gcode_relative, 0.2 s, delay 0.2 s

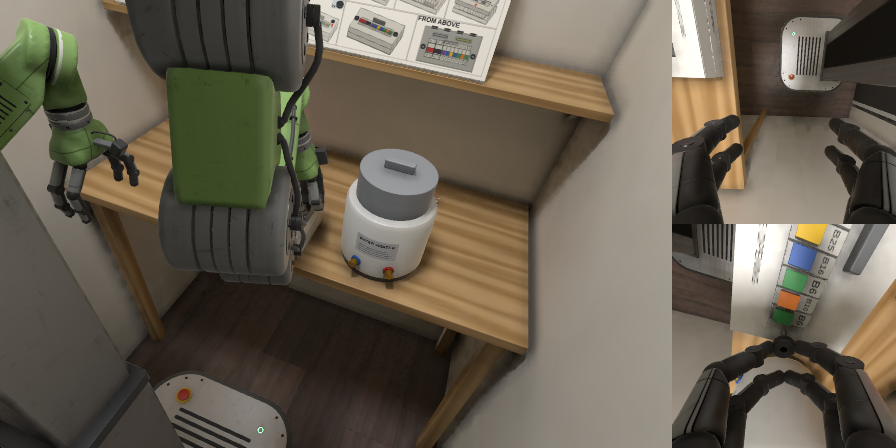R 415 -142 890, 7 -23 -97, 95 31 0, 18, tips 18 -17 146, 18 17 146, -18 6 143, -18 -6 142. L 194 188 958, 0 0 -100, -100 -1 0, 99, tips 18 58 147, 18 -58 147, -18 -57 147, -18 58 146. Base. Camera -195 -376 1442, 70 20 -68, 35 -93 8

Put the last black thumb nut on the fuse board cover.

T1 G91 G1 X-0.6 Y1.0 Z-2.1 A0.0 B0.0 C0.0 S3.9
T2 G91 G1 X0.0 Y0.0 Z0.0 A0.0 B0.0 C0.0 S99.0
